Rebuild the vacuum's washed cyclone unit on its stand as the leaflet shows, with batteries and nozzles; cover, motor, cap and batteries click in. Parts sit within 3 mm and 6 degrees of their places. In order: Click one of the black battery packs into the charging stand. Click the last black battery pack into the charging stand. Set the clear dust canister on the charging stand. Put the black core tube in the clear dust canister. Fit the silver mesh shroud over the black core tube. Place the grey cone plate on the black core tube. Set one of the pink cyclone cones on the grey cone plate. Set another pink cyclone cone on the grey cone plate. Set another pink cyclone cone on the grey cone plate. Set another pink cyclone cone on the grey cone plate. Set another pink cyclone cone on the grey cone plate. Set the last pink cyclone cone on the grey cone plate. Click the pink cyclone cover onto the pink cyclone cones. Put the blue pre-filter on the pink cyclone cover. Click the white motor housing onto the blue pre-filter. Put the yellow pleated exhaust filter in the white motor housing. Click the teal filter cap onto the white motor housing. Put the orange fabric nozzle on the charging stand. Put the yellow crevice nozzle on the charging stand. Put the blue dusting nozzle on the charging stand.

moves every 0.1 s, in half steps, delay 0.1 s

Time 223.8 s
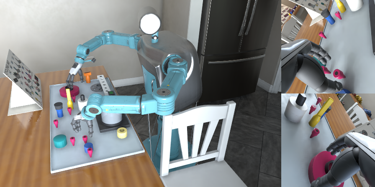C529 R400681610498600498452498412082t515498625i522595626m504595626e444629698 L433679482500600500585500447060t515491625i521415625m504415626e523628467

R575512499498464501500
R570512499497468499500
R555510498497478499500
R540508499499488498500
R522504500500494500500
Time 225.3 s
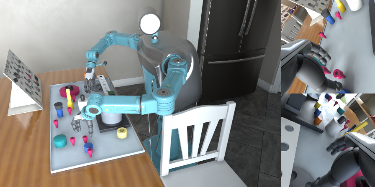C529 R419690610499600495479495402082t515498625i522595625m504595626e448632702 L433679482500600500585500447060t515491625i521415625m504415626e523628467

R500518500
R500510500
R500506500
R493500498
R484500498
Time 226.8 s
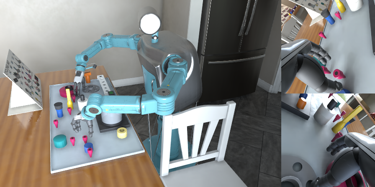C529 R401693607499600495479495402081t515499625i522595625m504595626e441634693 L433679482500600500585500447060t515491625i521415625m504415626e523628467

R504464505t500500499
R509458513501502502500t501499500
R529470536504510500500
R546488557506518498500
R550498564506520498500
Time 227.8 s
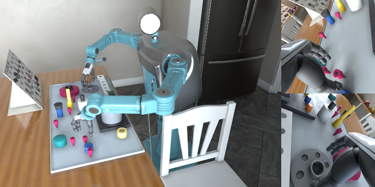C529 R415686624499600500463500407082t515498624i522595625m504595626e456628709 L433679482500600500585500447060t515491625i521415625m504415626e523628467

hold
hold
R497498499500510500500
R497500499500520500500
R499500496500524500500
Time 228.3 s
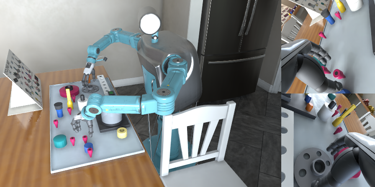C529 R415686624500600500460500408082t515498624i522595625m504595626e457628710 L433679482500600500585500447060t515491625i521415625m504415626e523628467

R499500496500522500500
R499500498500514500500
hold
R500500500
hold
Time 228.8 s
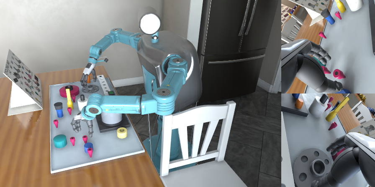C529 R415686624500600500447500415082t515498624i522595625m504595626e457628710 L433679482500600500585500447060t515491625i521415625m504415626e523628467

R500502500t500505501i500498500m500498500
R500514500t500510501i500492500m500492500
R499528498t500513500i500488500m500488500
R499530498t500511500i500489500m500488500e493500494
R499524498t500509500i500488500m500488500
R500516500t500510500i500488500m500488500
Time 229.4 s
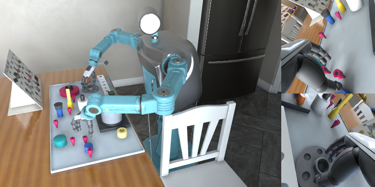C529 R415691624500600500447500415056t515511625i521583626m504583626e456629709 L433679482500600500585500447060t515491625i521415625m504415626e523628467

R500512500t500509500i500493500m500494500
Rt500507500i500494500m500494500
Rt500508499i499493499m500496499
Rt502524494i499481496m501489497
Rt502524493i499482495
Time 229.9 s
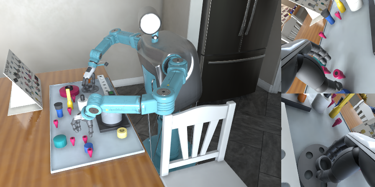C529 R415693623500600500447500415036t515521625i521572626m504572625e456629709 L433679482500600500585500447060t515491625i521415625m504415626e523628467

Rt502522494m500490498
R500496500t501516496i499487497m500492498
R500482500t501512498i500491498m500494499
R502462499t500509498i500493499m500496499
R505438490t500507499i500495499m500497499
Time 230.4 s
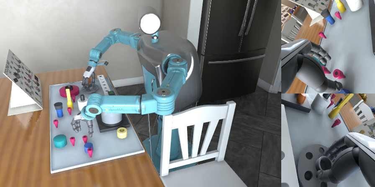C529 R415691624500600500447500415035t515521624i521570625m504570625e456629709 L433679482500600500585500447060t515491625i521415625m504415626e523628467

R510424477500498500500t500505499i500496499
R524430446500496500500t500504499i500497499m500498499
R539448418502494499500
R544462404502492499500t500503500i499498500
R547468400500492500500t501507499i499497500e433490425
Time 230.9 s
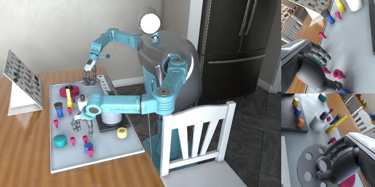C529 R422674608500600501450501413036t515519624i522570625m504570625e446626700 L433679482500600500585500447060t515491625i521415625m504415626e523628467

R547470400498490501500t501512498i499494499m500497499e437484419
R547468400498490501500t501513498
R547468400499490498500t501509499
R547470400499488498500t500507499i500495499m501497500
R547470400500488500500t500505499i500496499m501498500
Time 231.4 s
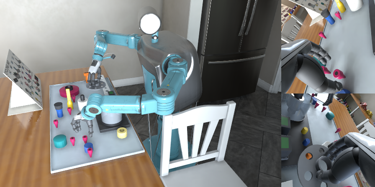C529 R435665581500600500459501409036t515520624i521570625m504570625e431623675 L433679482500600500585500447060t515491625i521415625m504415626e523628467

R547468400498488501500t500504500i500497500e473474390
R547468400498488501500t500504500
R548470402498488501500t500503500i500498500
R547470400500488500500
R547474400500490500500t500503499
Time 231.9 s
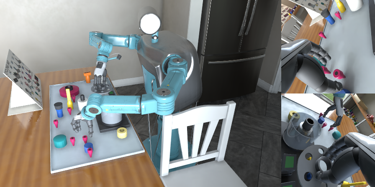C529 R448657555500600501469501405037t515519625i521570626m504570626e427617645 L433679482500600500585500447060t515491625i521415625m504415626e523628467

R548484402498490501500e516482397
R546496407498492501500t500502499e522490406
R539506418498494501500t500502500e524498418
R532510432498496501500
R523510448498496501500t501505499
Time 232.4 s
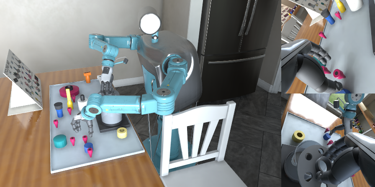C529 R458656533500600501475501403037t515518624i521570626m504570626e432614624 L433679482500600500585500447060t515491625i521415625m504415626e523628467

R515506462t501506499i500498499
R509504479t501505499
Rt500504500
Rt500507499i500496499
Rt500511499i500495499m500497499
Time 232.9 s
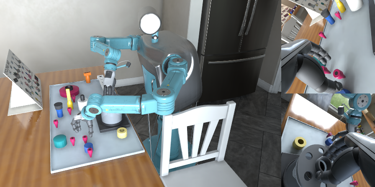C529 R461657527499600500476500403037t515519624i521570625m504570626e435615616 L433679482500600500585500447060t515491625i521415625m504415626e523628467

Rt501512498i500494499
Rt501511498
R503504501499502503500t500507499i499495499
R503510501t500505499i499496499m500497499
R502518499t500504500i499497500
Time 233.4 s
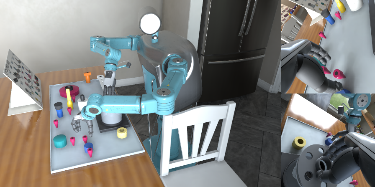C529 R461658527498600500475499403035t515520624i522570625m504570626e435615616 L433679482500600500585500447060t515491625i521415625m504415626e523628467

R500524500t500503500m500498500
R500524500t500504500
R500518500i500497499
R500512500t500504499i500498499m500498499
Rt500503499
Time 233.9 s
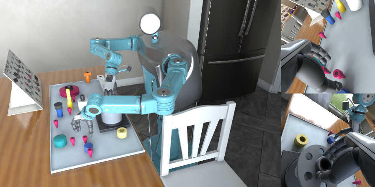C529 R462663527498600500475499403036t515519625i521570626m504570626e435618616 L433679482500600500585500447060t515491625i521415625m504415626e523628467

hold
Rt500505500
Rt501509499i500496499m500498499
L500502500t500496500i500503500m500503500
Rt500502500i500499500m500499500 L500516500t500490500i500509500m500509500
Rt500498500i500501500m500501500 L500530500t500487500i500512500m500512500
R500498500t500497500i500501500 L500532500t500489500i500512500m500513500
R500496500t500497500i500502500m500502500 L500524500t500490500i500512500m500513500
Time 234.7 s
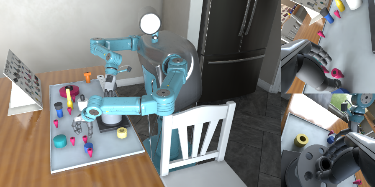C529 R462664527498600500475499403038t515518624i521571625m504571625e435619616 L433684482500600500585500447041t515481625i521425625m504425626e523630467

R498484501t500497500i500503500m500503500 L500516500t500490500i500511500m500511500
R488472502t500494500i500508500m500507500 L500510500t500491500i500505500m500506500
R461472511t500490500i500512500m500512500 Lt500496500i500504500m500504500
R433484521t500493500e483492541 Lt500497499i500503499m500503499
R410504528t500497500 Lt501489496i499509497m500506497
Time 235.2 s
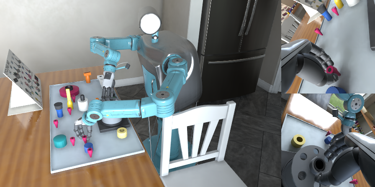C529 R458659528498600500475499403052t515512624i521578625m504578626e434617618 L434687482500600500585500447019t515470625i521436626m504436626e523631467

R399520532500498500500i500503500 L501498502t502480493i499513496m500508497
R395532534502496499500 L500484500t502482494m500506498
R396536531 L501464502t501485495i499510497
R398540531499498498500 L507442512t501489497i499507498m500504498e509470495
R401542532499498498500 L515430528t501490497e514464492
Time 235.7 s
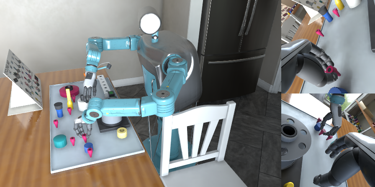C529 R432664536499600500477500403061t515509624i522585625m504584625e429622631 L433683482500600500585500447015t515469624i521438625m504438625e523630467

R403544531 L528426549t501491497i500506498e524466491
R408542529500498500500 L537430567e527470492
R419538525 L541434574t501489497i500507498e526470494
R433532521 L543438578t501486496i500508497
R452524514 L545446579i499509497m501505498
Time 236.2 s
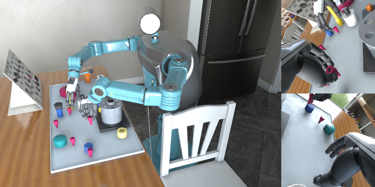C529 R407675543500600500479500402061t515509624i522585625m504584625e428630637 L441665496500600499585500447016t515469624i521439625m504439625e529621465

R466518511 L545454577t501485495
R481510505 L539468568t501484495i499510497m500506498
L534480560m500506498
L524492546
L517498534
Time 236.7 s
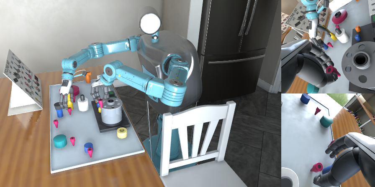C529 R399679546500600500479500402061t515509624i522585625m504584625e428632636 L452654515500600499585500447015t515469624i521439625m504439625e532616465

L509502518t501485496
Lt500491498i500506498m500504499
hold
L500500500t500492498i500505499m500503499
Lt501493498i500503499
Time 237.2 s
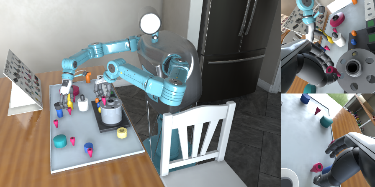C529 R399679546500600500479500402061t515509624i522585625m504584625e428632636 L454654520500600500585500447016t514470624i521439625m504439625e532616465

L503502501501498504500t501494499m501502499
L504508500502498506500t501495499
L504514499t500495499i499503499
L502520499m500502499
L500534500
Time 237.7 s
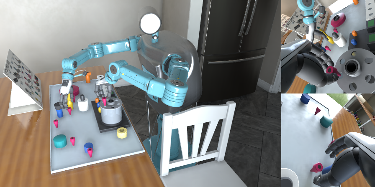C529 R399679546500600500479500402061t515509624i522585625m504584625e428632636 L455656520498600501585502447017t515470624i521439625m505438625e534618464

L500544500t500494498e502508499
L500534500t501493498
L500518500m500503499
L500508500t501491498i500505499
Lt501490498i500506499m500504499
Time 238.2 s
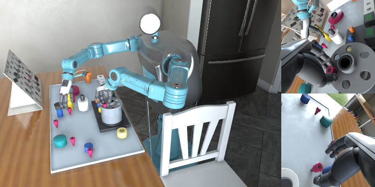C529 R399679546500600500479500402061t515509624i522585625m504584625e428632636 L455663520498600501585502447017t515470624i521438625m504438625e534619464

Li500506498
hold
R500504500t500503500i500497500m500497500 Lt500493498i500504499m500503499
R500518500t500509500i500492500m500491500 Lt500498500i500501500m500501500
R499530498t500512500i500488500m500488500 L500500500t500501500i500499500m500499500
R499532498t500511500i500488500m500488500 Lt500501500i500499500m500498500
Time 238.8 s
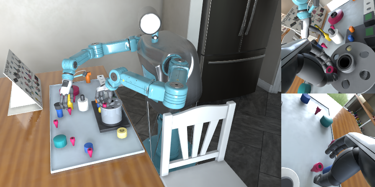C529 R399681546500600500479500402056t515511625i522582625m504581626e428633636 L455664520498600501585502447016t515470624i522438625m504438626e534619464

R499526498500498500500t500510500i500488500m500488500 L500498500t500502500i500498500m500498500
R500518500t500510500i500488500m500489500 L500486500t500502500i500497500m500497500
R500512500t500510500i500494500m500494500 L496472500t500506500i500493500m500493500
Rt500504500i500495500m500496500 L477466492500498500500t500511500i500489500m500488500
Rt500504500 L452468482t500515500i500485500m500485500
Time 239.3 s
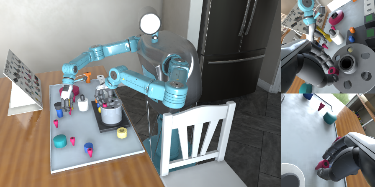C529 R399687545500600500480500402022t515527625i522564626m504564626e429636636 L454661520498600501585502447024t515473624i522434625m504434626e534618464

Rt501510496i499491497m500495498 L428480474500496500500t500515500i500485500m500485500
R500498500t502521493i499485495m501492497 L413494469500494500500
R500484500t501515495i499489496m501494497e498484501 L405502466499492498500
R502466499t501513496i499491497m500495498 L403504465499492498500
R516446496500502500500t501512497 L403504465498490501500e431496533
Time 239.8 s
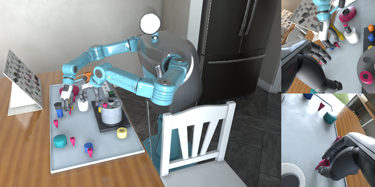C529 R399686545500600500480500402015t515531624i521561625m504561625e429635636 L436656513499600501587501451059t514491625i522416625m504416626e520617468

R531434490i499492498m500496499 L403506465498490501500e431496537
R555434481500504500500t501511497 L407504465498492501500
R578442474500508500500t501512497 L415504468498494501500
R590448472500510500500t501511497i500492498 L427502472498494501500
R592450471499510498500t501508498i500494498m500497499e504460481 L439502476
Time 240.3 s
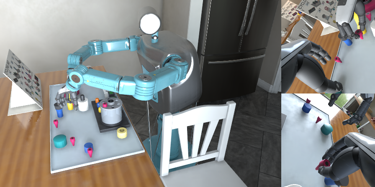C529 R410670542499600500476500403016t515531624i521561625m504561625e428627636 L411657504500600501590500457060t515491625i522416625m504416626e502617478

R591452469501510497500t500506498i500496498m500498499 L452502482498496501500
R591454469502510499500t500504499i500497499 L465504488
R590458472500510500500t500503499i500498499m500499499 L483502494
R586464473500508500500t500506498i500496499m500498499 L495500498
R576476475499506498500t501510497i499493498m500497499
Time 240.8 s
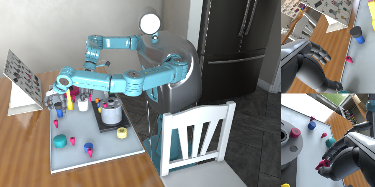C529 R437657534500600500466500406017t515529624i521562625m504561625e431615627 L400658500501600500591499460060t515491625i522416625m504416626e491618488

R562486478499506498500t501513497i499492498m501496499
R547494484t501515496i499491497m501495498e513482473
R536498488i499490497e511486479
R519500495t501512496i500491497m500495498
R506502498500500500500t501510497i500493497
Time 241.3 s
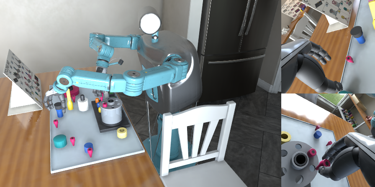C529 R451654529500600500463500407016t515531624i521561625m504561625e434612620 L400658500500600500591500460060t515491625i522416625m504416626e492618488

Rt501509498i500494498m500496499
Rt501509498
R501500502t501511497i499493498
R501504504497502503500
R503508503494502507500t501509497i499494498
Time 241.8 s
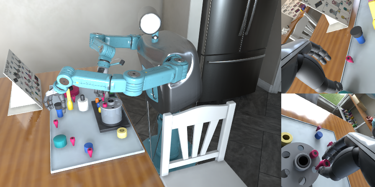C529 R451654529500600500463500407016t515530624i522561625m504561625e434612620 L400658500500600500591500460060t515491625i522416625m504416626e492618488

R503512503495500504500t501508498i499495499
R501520502m500497499
R500534500
R500544500t501508498
R500534500t501507499
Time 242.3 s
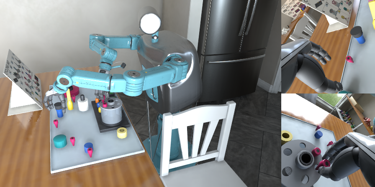C529 R451660529497600497462496407016t515530624i521561625m504561626e433616621 L400658500500600500592500460060t515491625i522416625m504416626e492618488

R500520500t501506499i500496499m500498499
Rt500505499
Rt500504499i500497499
Rt500503499i500498499m500499499
Rt500502499
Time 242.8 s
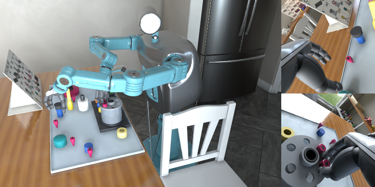C529 R451664529497600497462496407017t515530624i521561626m504561625e433617621 L400658500500600500592500460060t515491625i522416625m504416626e492618488

Rt500501500i500499500m500499500 L498502501
Ri500499500m500499500 L493512509500498500500
R500500500t500499500i500500501m500500501 L486526520500494500500
Ri500501500m500501500 L479542529500490500500
R500496500t500498500i500502500m500502500 L474552538500486500500
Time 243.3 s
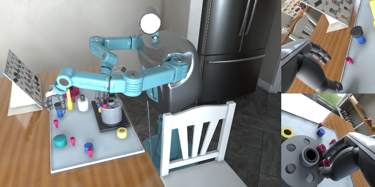C529 R451664529497600497462496407019t515529624i521562626m503562626e433617621 L398662502500600500593500462060t515491625i522416625m504416626e490620490

R501484502t500497500i500503499m500503499 L472556543500482500500
R494468507t500494500i500507499m500507499 L471554541500482500500
R474464523t500489500i500512500m500512500 L474550538500484500500e479512529
R453468544t500485500i500516500m500516500e484482553 L478542532501488502500
R436482561t500485500i500515500m501516500e480492572 L483532524499492503500
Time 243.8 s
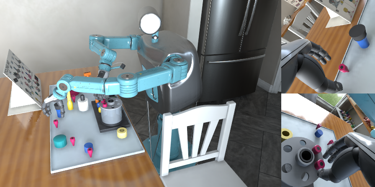C529 R449658531497600497462496407032t515523624i521569625m503569625e432615624 L391674512501600500597499475060t515491625i522416625m504416626e485624496

R429494566t500491500e481502580 L489522517
R434502562501500497500 L495512508500498500500
R442504555 L497506503
R454502543502500499500
R465500533
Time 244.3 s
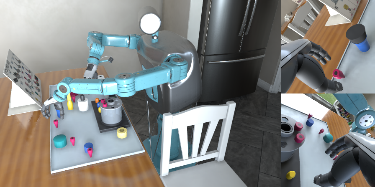C529 R432657547498600497462497407060t515509624i521584625m504585625e428616643 L389680516500600500598500479060t515491625i522416625m504416626e483626499

R481500518
hold
R500500500
hold
R496500501 L500502500t501496500i499503500m500503500
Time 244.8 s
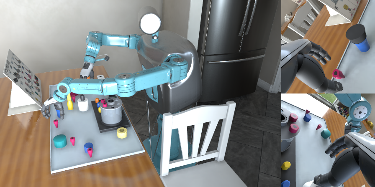C529 R428657552498600498462497407061t515509624i521584625m504585625e427616648 L389680516500600500598500479060t515491625i522416625m504416626e483626499

R484500515 L500514500t501490500i499509500m500509500
R470500529502500499500 L497528499t500487500i500512500m500512500
R453500544 L498530501t500488500i500512500m500513500
R439500558 L500524500t500490500i500512500m500513500
R430502568501500497500e505502558 L500516500t500490500i500511500m500508500
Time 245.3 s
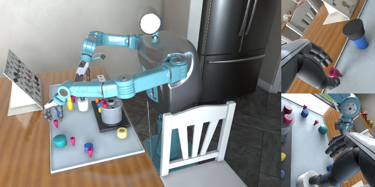C529 R420657559498600499462498407061t515509624i521584625m504585625e427617653 L388685516500600500598500479035t515478625i521429625m504429626e482629500

R424504570 L500510500t500491500i500505500m500506500
R424512570502500499500 Lt500496500i500504500m500504500
R432526567 Lt500498499i500503499m500503499
R447550551502500499500 Lt501487496i500511497m501506498
R464572533 L500498500t502477491i499515494m501508496
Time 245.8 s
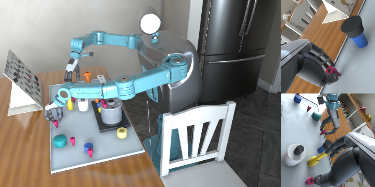C529 R400662578500600500463500407061t515509624i521584625m504585625e429622669 L388686516500600500598500479017t515470624i521439625m504437625e482630500

R479578519 L499484498t502479492i499513495
R491566510 L500464500t502481493i499512496
R497550503e501516504 L510444503500502500500t501485496i499509498m500506498
R498538501 L524430506t501489497i500507498m500505498
R500520500 L549430511500506500500
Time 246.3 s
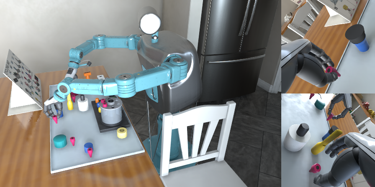C529 R397678580500600500463500407061t515509624i521584625m504585625e430629671 L391676516500600500598500479015t515469624i521440625m504437625e484624496

L576438518500510500500t501491498i500506498m500504499e551454433
L590446521499514498500t501492498i499505499e561454436
L592450522501518497500
L593450524501520497500t501492498i499504499
L594452522501520497500t500495499i500503499m500503499
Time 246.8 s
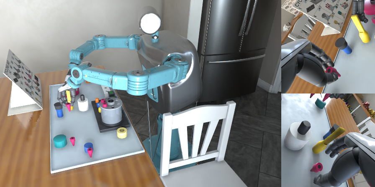C529 R397679580500600500463500407061t515509624i521584625m504585625e430629671 L413661522500600499594500466016t515469624i521439625m504438626e500614481

L592450522502522499500t500496499i500502499m500502499
L592450522502522499500t500498499i500501499e557478465
L593452524501522497500m500501500e552474474
L593454524501522497500t500497499
L597466525501522497500t500493498i500504499m501502499
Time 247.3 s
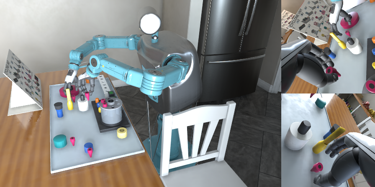C529 R397679580500600500462500407061t515509624i521584625m504585625e430630671 L435649527499600500587500450017t515470624i521439625m504437626e512610473

L600482526501522497500t501488497i500507498m501505498
L597502523501520497500t501484495i499509497m501506497
L590516521501518497500i499509497e550510481
L576528518501514497500t501485496e544508485
L558532516501508497500t501486496m500506498
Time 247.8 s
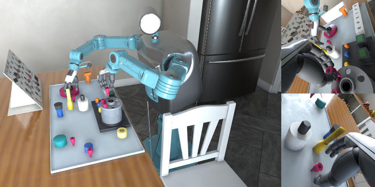C529 R397679580500600500462500407061t515509624i521584625m504585625e430630671 L461649534500600500576500435015t515469624i521440625m504438625e529611466

L541528512501506497500
L531522507t501487496
L517512504500502500500t501492498i500505499m500504499
Lt501493498i500504499
Lt500494499
